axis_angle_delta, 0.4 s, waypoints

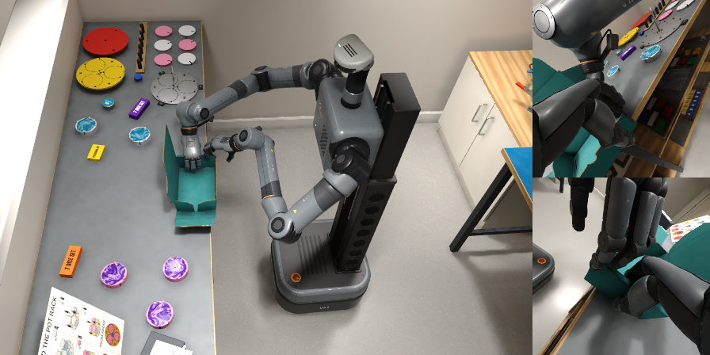R 576 -102 875, 0 -4 -100, -1 100 -4, 8, tips 16 33 124, 24 57 125, 6 57 124, -13 56 121. L 480 -93 934, 13 -7 -99, -85 51 -15, 57, tips 17 -10 124, 27 -83 125, 6 -84 126, -16 -84 121. Base. Camera 523 1170 2408, -11 -61 -79, -99 11 5

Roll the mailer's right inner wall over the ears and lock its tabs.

right position: 0.3 0.7 2.8; rotation: 0.77 0.08 -0.63 1.6; gripper: 2.8; thumb: 0.1 -1.2 -0.1; index: 0.1 1.2 0.0; middle: 0.0 1.3 0.0; ring: -0.1 1.3 0.0
left position: 0.2 0.5 0.2; rotation: 0.31 0.95 0.01 2.2; gripper: 6.2; thumb: 0.0 0.0 0.0; index: 0.0 0.0 0.0; middle: 0.0 -0.9 0.1; ring: 0.0 0.0 0.0
